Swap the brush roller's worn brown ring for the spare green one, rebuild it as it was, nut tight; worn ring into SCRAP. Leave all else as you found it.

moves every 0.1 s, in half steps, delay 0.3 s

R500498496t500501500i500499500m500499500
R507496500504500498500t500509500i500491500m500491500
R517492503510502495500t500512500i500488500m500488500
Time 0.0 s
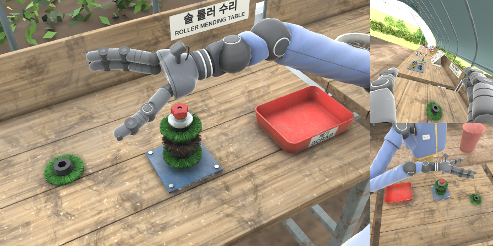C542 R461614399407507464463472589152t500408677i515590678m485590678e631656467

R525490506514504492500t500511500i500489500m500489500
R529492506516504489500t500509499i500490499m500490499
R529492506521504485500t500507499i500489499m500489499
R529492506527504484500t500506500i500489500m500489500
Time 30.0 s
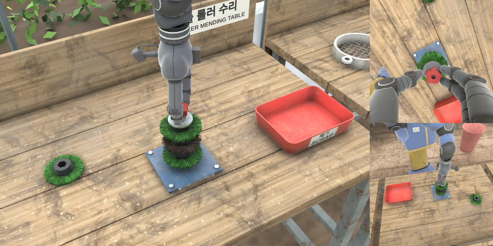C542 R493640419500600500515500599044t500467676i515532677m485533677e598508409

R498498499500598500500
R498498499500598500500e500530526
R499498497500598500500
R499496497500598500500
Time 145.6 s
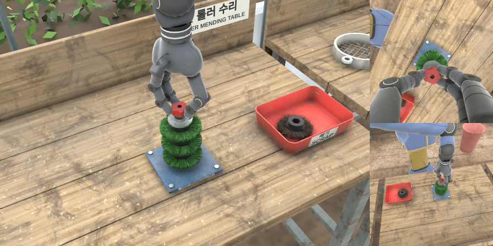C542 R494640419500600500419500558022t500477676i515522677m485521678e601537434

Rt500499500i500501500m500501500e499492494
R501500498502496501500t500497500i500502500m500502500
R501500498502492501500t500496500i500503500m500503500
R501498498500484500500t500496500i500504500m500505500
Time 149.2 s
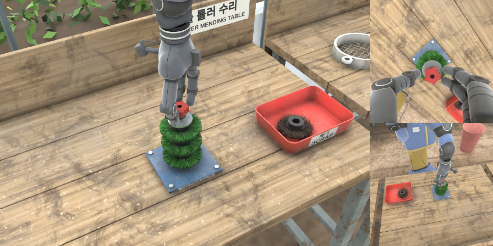C542 R494640419500600500530500595050t500464676i515536678m485535678e594498396

Rt500511500i500488500m500489500e502516520
R501498498500502500500t500511500i500489500m500489500e502518523
R499498497500504500500t500511500i500488500m500488500e502518523
R499498497500506500500t500501500i500499500m500499500e501518524
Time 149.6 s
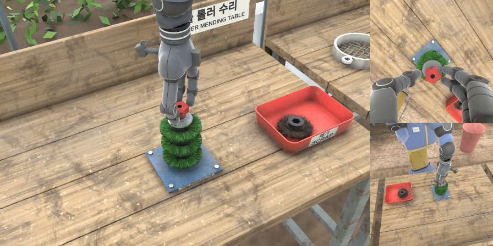C542 R494640419500600500531500595043t500467676i515533678m485532678e594498397

R499496497500516500500t500504499i500497499m500498499e503526533
R499496497500548500500t500509496i500495497m500494497e512546557
R499498497500582500500t500514494i500490496m500490496
R500498500500596500500t500512495
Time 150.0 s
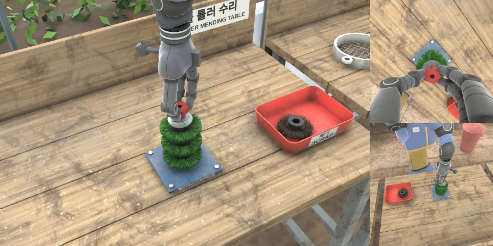C542 R494640419500600500535500594026t500475677i515523678m485523678e595501401

R499496497500598500500t500514495i500491497m500490497
R499496497500598500500i500491498
R501496498500598500500e501530529
R501496498500598500500
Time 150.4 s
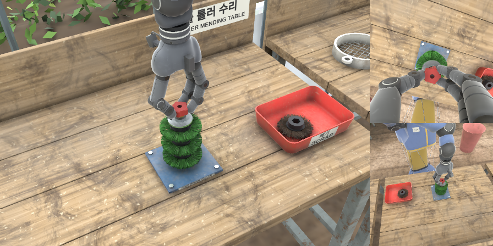C542 R494640419500600500582500557022t500477675i515521677m485522677e598510412

R501496498500596500500
R501496498500596500500e500532526
R501496498500598500500
R501496498500598500500e501528522
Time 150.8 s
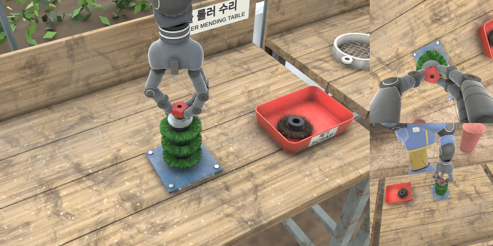C542 R494640420500600500599500485022t500477676i515521677m485521677e600516418

R501496498500598500500
R502496497500598500500
R502496497500598500500e502528520
R502496497500598500500
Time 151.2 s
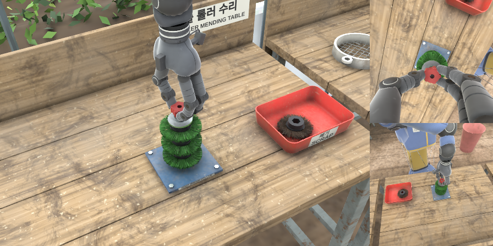C542 R494640420500600500562500422022t500477676i515521677m485521677e600522424

R502496497502596501500e500526519
R502496497502594501500
R502496497500594500500e499526516
R502496497499594502500
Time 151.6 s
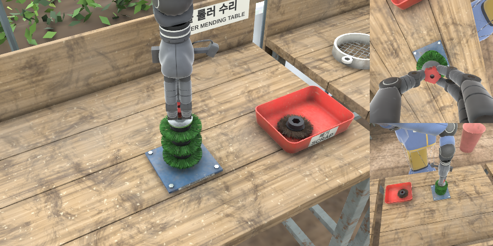C542 R494640420500600500492500400022t500477676i515521677m485521677e601529428

R500496496500594500500e499524513
R500496496500594500500
R500496496500594500500e497522512
R500496496500590500500
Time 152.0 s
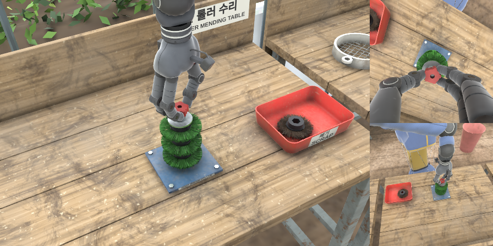C542 R494640420500600500428500431022t500477676i515521677m485522677e602534432

R500496496500588500500e497514508
R500496496500588500500e499490494
R500496496500590500500e499492494
R500496496500588500500
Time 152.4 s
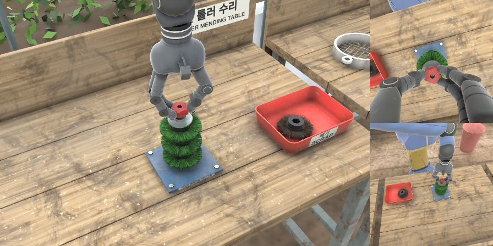C542 R495640420500600500400500494022t500477676i515521677m485521677e601538434

R499496497500558500500
hold
hold
hold
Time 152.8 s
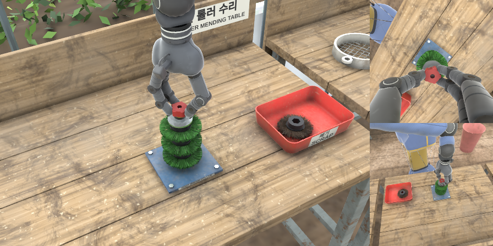C542 R495640419500600500414500551022t500477676i515521677m485522677e601538434

Rt500507497i500495498m500494498e499490494
Rt500501500i500499500m500499500e499480490
R499496497500498500500t500499500i500501500m500501500e499482490
R499496497500496500500t500498500i500503500m500503500e501486491
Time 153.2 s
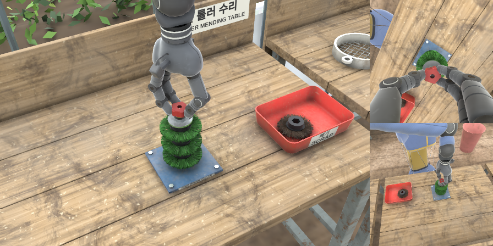C542 R495640419500600500419500558022t500477676i515521677m485521677e601539434

R499498497502492501500t500497500i500504500m500504500e498500499
R502498497502484501500t500493500i500508500m500508500e499512506
R501498498500454500500t500488500i500512500m500511500
R501498498501422498500t500491500
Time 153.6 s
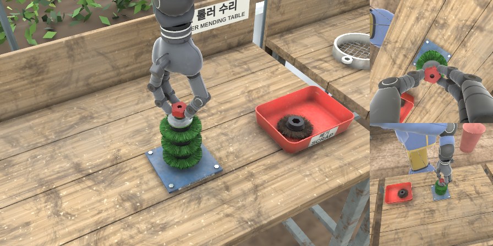C542 R494640420500600500417500556026t500474676i515523677m485523677e601534432

R499496497501410498500e496482488
R499496497500408500500
R499496497500406500500t500499500e498480487
R501498498501406498500
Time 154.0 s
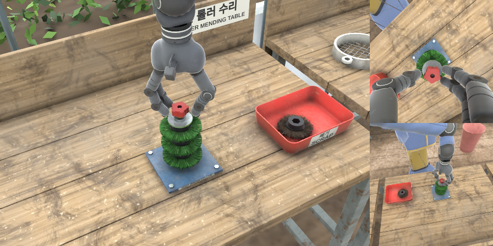C542 R495640420500600500401500517047t500464676i515534678m485534678e601534432

R499498497500406500500i500500501m500501501e497480486
R498498499500404500500
R500496500502404501500e496478483
R499496497502404501500
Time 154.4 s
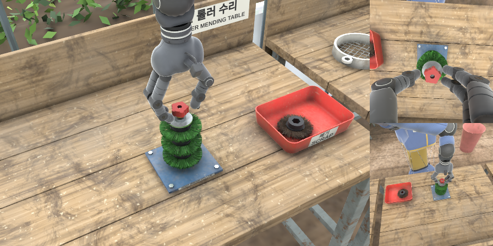C542 R495640420500600500415500448050t500463676i515536677m485535678e601529428

R498496496501402498500
R499498497501402498500e490478478
R498498496500402500500
R499496497500402500500e495476478
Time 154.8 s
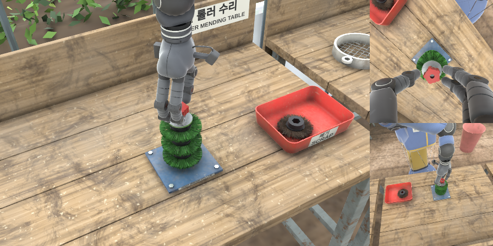C542 R494640420500600500473500404050t500463676i515536678m485536678e601523425

R499496497500404500500
R498496496502404501500e491474476
R498498496502402501500
R499496494500402500500
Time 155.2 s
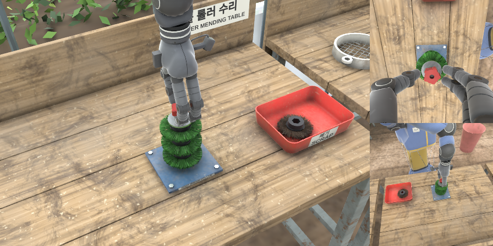C542 R494640420500600500546499411050t500463676i515536678m485536678e600517419

R500498496501402498500e489476472
R499498497502402501500
R499496494500402500500e489474469
R500496496500400500500
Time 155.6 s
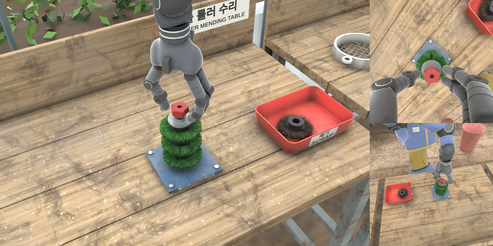C542 R494640420500600500594500466050t500463676i515536678m485536678e598511414

R500498496500398500500
R502498497500398500500e484476464
R502496497500400500500
R500496496502404501500
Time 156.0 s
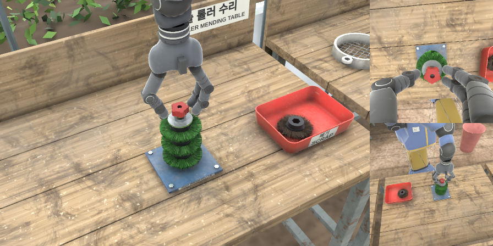C542 R494640420500600500591500541050t500463676i515536678m485536678e596504406

R499498497502424501500e491494485
R501498498500462500500
R501498498
hold
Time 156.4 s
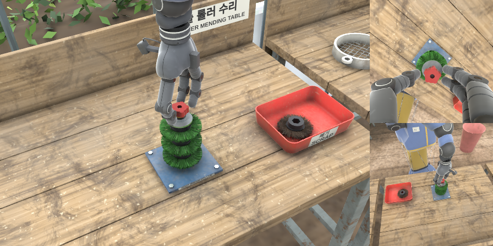C542 R494640419500600500539500592050t500463676i515536678m485536678e594499397

hold
hold
Rt500503501i500496500m500496500e497510512
R499496497500502500500t500511501i500488500m500487500e502514520
Rt500512500i500487499e502518523
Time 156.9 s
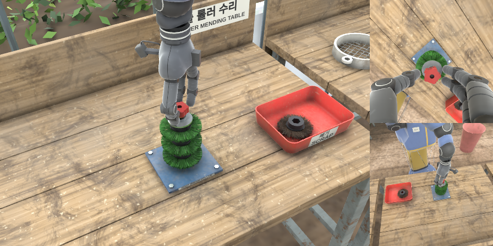C542 R494640419500600500530500595050t500463676i515536678m485536678e594498397

R499498497500502500500t500513500i500487500m500487500e502518523
R499498497501506498500t500503499i500498499m500498499e501518524
R499496497503516499500t500506498i500496499m500496498e503526533
R499498497502550501500t500511496i500493497m500492497e513546558
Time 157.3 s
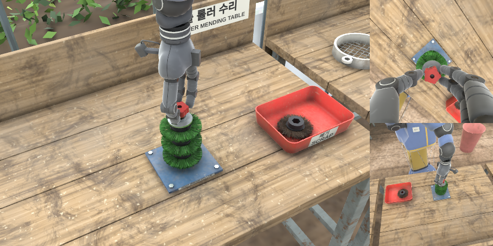C542 R494640419500600499531501595033t500471677i515527678m485527679e595500399

R499498497499582502500t500515495i500490497m500489497
R500498500499596502500m500489497
R499496497500598500500t500514495i500491497
R499496497500598500500
